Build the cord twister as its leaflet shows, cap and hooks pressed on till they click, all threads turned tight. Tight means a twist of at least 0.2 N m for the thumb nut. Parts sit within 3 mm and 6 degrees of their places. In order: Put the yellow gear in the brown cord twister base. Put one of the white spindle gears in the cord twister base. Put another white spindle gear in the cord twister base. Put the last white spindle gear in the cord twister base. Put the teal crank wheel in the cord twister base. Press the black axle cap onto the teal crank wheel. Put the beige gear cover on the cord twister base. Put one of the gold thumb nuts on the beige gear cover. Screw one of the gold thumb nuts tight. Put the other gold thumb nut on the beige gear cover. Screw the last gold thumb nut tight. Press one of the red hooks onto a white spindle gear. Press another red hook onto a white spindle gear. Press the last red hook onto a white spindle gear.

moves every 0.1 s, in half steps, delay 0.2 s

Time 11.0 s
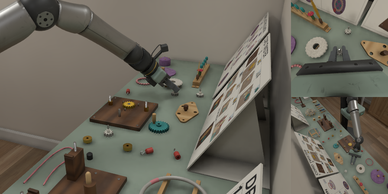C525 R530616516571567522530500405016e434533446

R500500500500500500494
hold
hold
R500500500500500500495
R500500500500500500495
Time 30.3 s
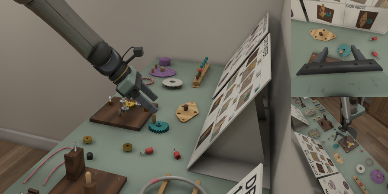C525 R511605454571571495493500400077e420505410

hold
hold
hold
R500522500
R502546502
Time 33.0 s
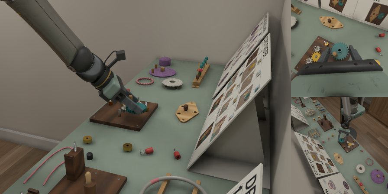C525 R492605462568570520528500404062e410497404

R463514517500478500500
R485532507
R498526502
hold
hold
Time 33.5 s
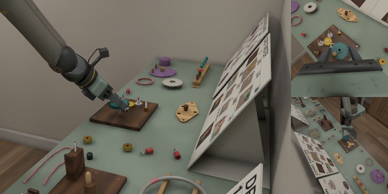C525 R482608466562571533547500411062e411498398

hold
hold
R502502502500498500500
R502504502
R502506500
R500508500
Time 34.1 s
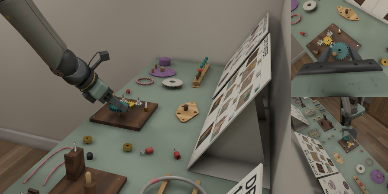C525 R482609466562571533547500412062e411499398

R500510500
R500510500
R500510500
R500510500
R500510500
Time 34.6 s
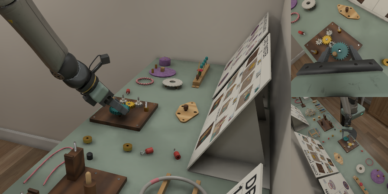C525 R482611466562571533547500412062e414501397

R500510500
R500510500
R500510500
R500510500
R500510500
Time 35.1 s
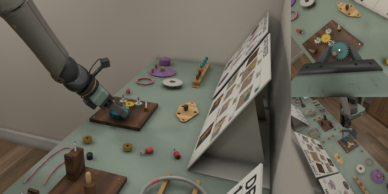C525 R482614466562571533547500412062e416503396

R500510500
R500506500500500500510
R500502500
hold
hold
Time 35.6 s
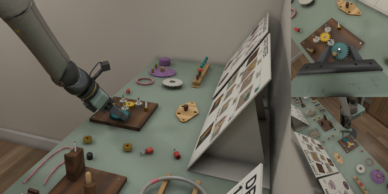C525 R482616466562571533547500412072e418504396

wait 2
R500472500
R500442498
R496426491500508500500
R492428475500520502500
R482458449500538502500
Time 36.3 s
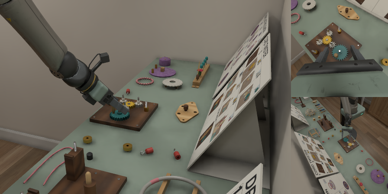C525 R482606465563571532545500411072e408496399

R477496423500554502460
R476514413500564502460
R473518410498566502460e491496514
R473520410499566504487e502502508
R473520410499566504500e509504504
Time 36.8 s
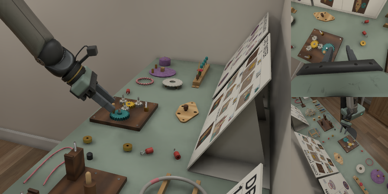C525 R476602446570572499497501400032e396489407

R472520412498564502500
R472522410498566502500
R473522410499566504500
R475522415501562504500
R482528440500544502500e538520487
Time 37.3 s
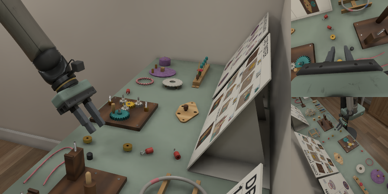C525 R468608421554574460440501420030e399491407

R491534467498524500500
R497524486498510500500
hold
hold
hold
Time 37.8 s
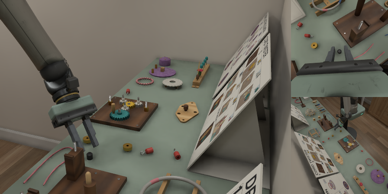C525 R466613412543574449424500435030e406494405

R502514502
R504528501
R504528501
R500518500
R500510500
R500504500
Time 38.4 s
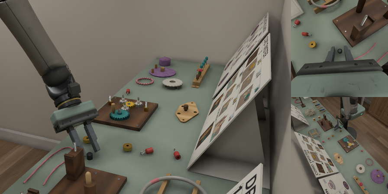C525 R466618413543574449424500435030e411498406

R500502500
R500502500500500500478
hold
hold
hold
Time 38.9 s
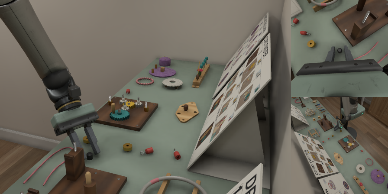C525 R466619413543574449424500435015e412498406

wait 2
R502476508500496500500
R504456520500492500500
R512456544500482500500e466480506
R522470569500472500500e483490508
R524476579500466500500
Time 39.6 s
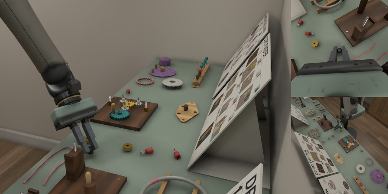C525 R467613416546574451427500432015e406494407

R524476581500466500500
R524476581500466500500
R524476581502466500500
R524476581502466500500e499500504
R524476581500466500500e503502503
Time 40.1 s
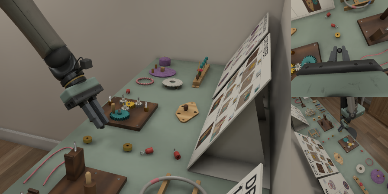C525 R474606438559574467452500412015e404493411

R526476578500466500500e503502505
R524480579500466500500e508504506
R520502569502470500500e522514507
R517524556502476498500e535522509
R511536530500486500500e536524506
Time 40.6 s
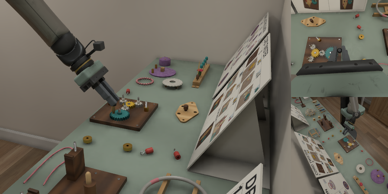C525 R480601459566574487482500402015e407495412

R502536510500496500500e530520504
R500522500
hold
R500500500
hold
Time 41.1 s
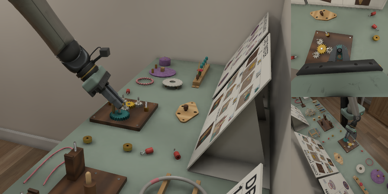C525 R482608465567574493490500401015e413499414

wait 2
R502502500
R502506500
R500508500
R500508500
R500508500
R500510500
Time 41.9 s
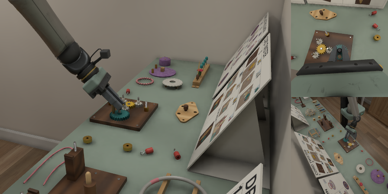C525 R482610465567574493490500401015e414500414

R500508500
hold
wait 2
R500504500
R500510500
R500512500
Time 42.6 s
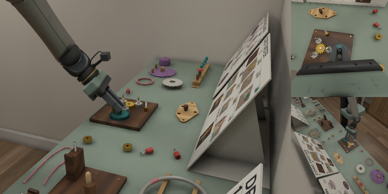C525 R482611465567574493490500401015e416501414

R500514498
hold
R500512500
R500504500
R500496500
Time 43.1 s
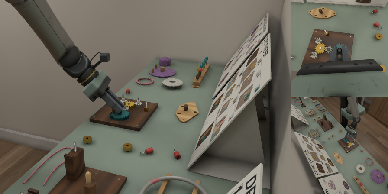C525 R482612465568573493490500401015e416501415

R500494500
hold
hold
R500496500
R500498500500500498510
R500500500500500500509
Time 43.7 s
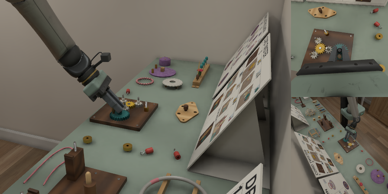C525 R482612465566574493490500401015e416501414

hold
hold
R500496500
R500476500500498500500
R507456503500494498500
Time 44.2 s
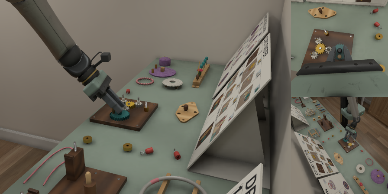C525 R482612465567574493490500401024e415501414

R531460509502476498500
R559476517502458498500e504502464
R574494520502448498500
R579504523503444497506
R581508525503442495500
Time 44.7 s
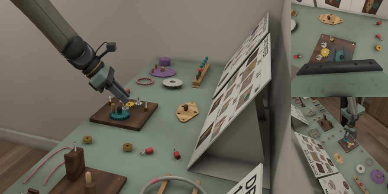C525 R491603468568573509512500401024e414499408

R581510523503442495500
R579512525503442497500
R582508527505440495500
R582504529505440495500
R581506523503442495500
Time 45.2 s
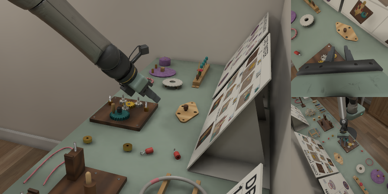C525 R513606475555570545562502421030e424508411

R578510526503444495500
R572516521503448495500
R548524514502464498500
R524528505502484500500
R507516503502494500500
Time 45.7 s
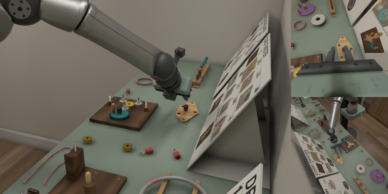C525 R534609481528567568593500462030e440531418

hold
hold
hold
R503516503
R503530505
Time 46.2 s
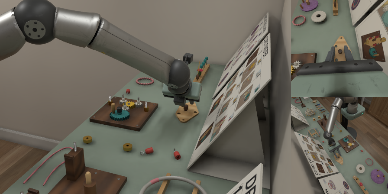C525 R535612481524567570594500467030e442534418

R501530504
R500518502
R500512500
R500506500
hold
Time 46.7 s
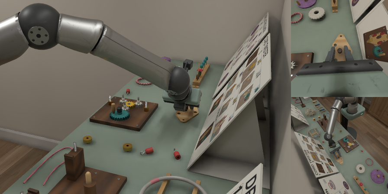C525 R536617482524567570594501467030e444538418

R500500500500500498478
hold
R500500500
hold
hold
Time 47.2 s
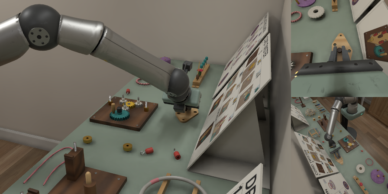C525 R536618482525567570594500467014e444538418

hold
R500474500
R498446500500504500500
R486430501498514500500
R472434502500526500500
R455456502500542500500
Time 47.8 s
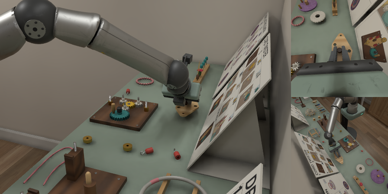C525 R535608482528567569593500462014e440530419

R444484498500556500500
R436496500500562500500
R436500496498562502500e464458457
R434500497498560502500e480478455
R434498497498560500500e479480490
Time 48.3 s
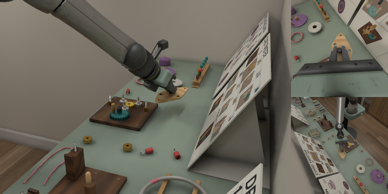C525 R519602483558566547562500422014e425510414

R437492504500562498500e476478530
R437496502500562500500
R438498500500562500500
R439496501498564498500
R439498501498564498500
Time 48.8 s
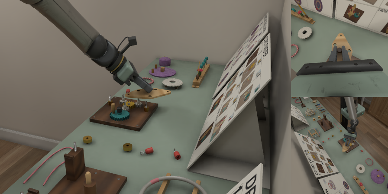C525 R501601482574567508510500400014e419505419

R443502503500558500500
R462514503500540500500
R482524502500522500500
R496518501500510498500
hold
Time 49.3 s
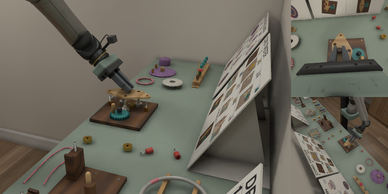C525 R488604482570567475467499406014e419507432

R500500502500500500500
hold
hold
R500500502
R503502503
R502506502
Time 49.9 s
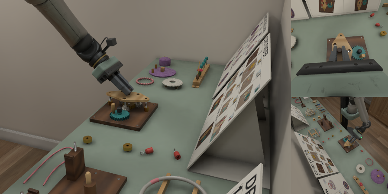C525 R488605482570567474466499406014e420508433

R500510500
R500510500e510508498
R500510500
R500510500
R498510500
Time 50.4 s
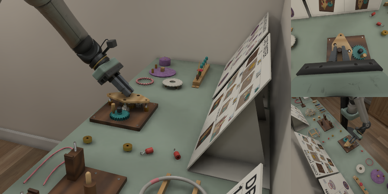C525 R489607482570567474466499406014e421510434

R500510500
R500508500
R500510500
R500510500
R500508500
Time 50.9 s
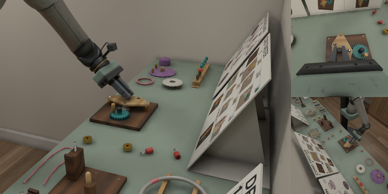C525 R489609483570567474466499406014e422511434

R500506500500502500511
hold
R500502500
hold
hold
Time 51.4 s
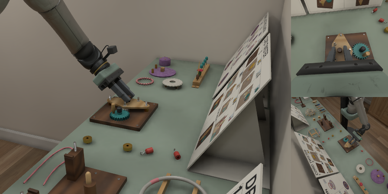C525 R489611483570567474465499406025e423512435

hold
R502472498500498500500
R501446494498494502500
R498450474494478510500
R500470455490462519500
R501488440485452524500e470460421
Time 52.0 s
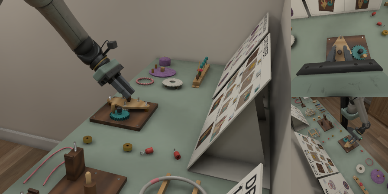C525 R489604481570567476469498405025e418505430

R500506436483446526515
R502514434483444526500
R500514434483444526500
R500514434484444528500e493496424
R502512434484444528500e505510413
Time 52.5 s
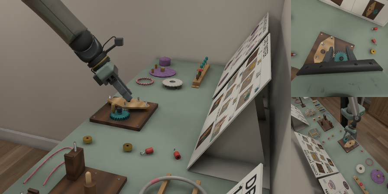C525 R489603465559580496519482404040e411498410

R502512434483444526500e515524404
R500514434483444526500e522538399
R499514433483444526500e525550402
R500514434483444526500
R500514434484444528500
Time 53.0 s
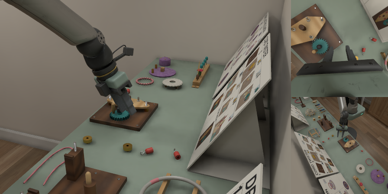C525 R489607446535593508569480430040e415505384

R500516434484444528500
R500516434483444526500
R501518440483446524500
R501526457487462517500
R501530477494480510500
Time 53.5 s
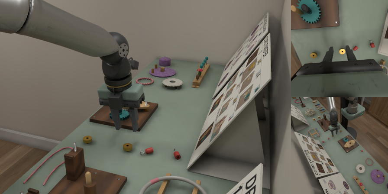C525 R489611428507600504597494478040e422520370

R500520490497492505500
hold
hold
hold
R500514502
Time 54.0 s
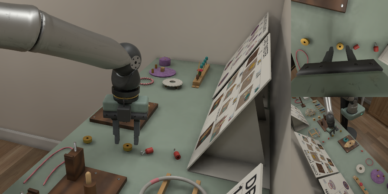C525 R489615423499600500600501492040e425524369

R503528503500500498490
R503526503
R500514502500500500500
R500508500
hold
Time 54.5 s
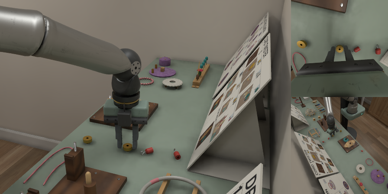C525 R489620424500600500600500492030e426525370

R500502500
R500500502500500500495
hold
R500500500
hold
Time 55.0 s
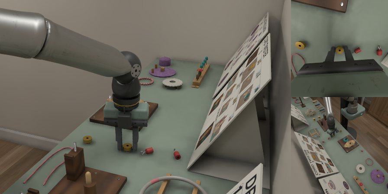C525 R489621424500600500600500492025e427526370

R500500500500500500497
hold
R500500500500500500490
hold
hold
hold
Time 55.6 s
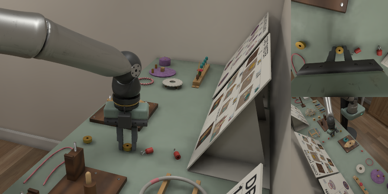C525 R489621424500600500600500492024e427526370

R502476510500492500500
R505456523500482500500
R511460551500464500500
R519474574500448500500
R521480583500440500500
R519480584500438500500
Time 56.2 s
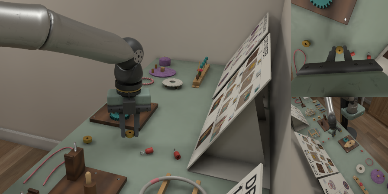C525 R492613435500600500598500518024e430526375

R519482584500438500500
R521482585500438500500e537534553
R521482583500438500500
R521482583500438500500
R519482584500438498500
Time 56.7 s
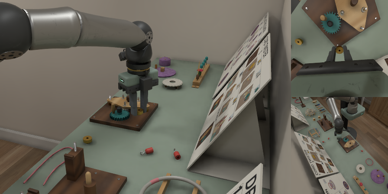C525 R497608458499600500571500570024e440534390

R518488578500442498500
R512504555500460500500
R509518529500478500500
R505516511
hold
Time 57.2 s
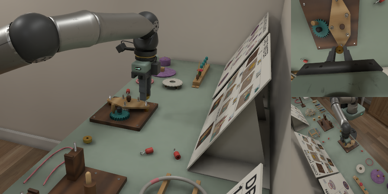C525 R501607475500600500534501594024e445541405

hold
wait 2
R498500502
R498502502
R500506500
R500510500
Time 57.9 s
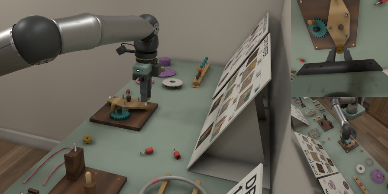C525 R501608476500600500534500594024e445541405

R500510500
R500510500
R500510500
R500508500
R500508500
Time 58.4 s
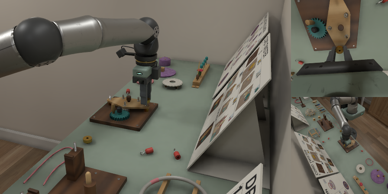C525 R501611476500600500534500594024e446542405

R500506500
hold
hold
R500502500500546500500
R500502500500592500500
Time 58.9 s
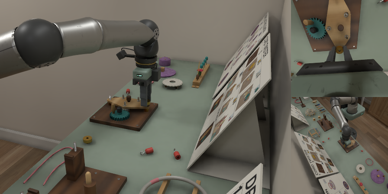C525 R501612476500600500534500594024e446543405

R500502500500610500500
R498502498500612500500
R498502498500610500500
R498502498500610500500e494484508
R498502498500610500500
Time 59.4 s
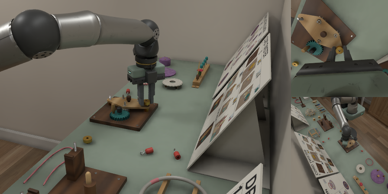C525 R502612476500600500597500525024e444537408

R496502499500610502500
R496502499500610502500
R496502499500610502500
R496502499500612502500
R496502499498612502500
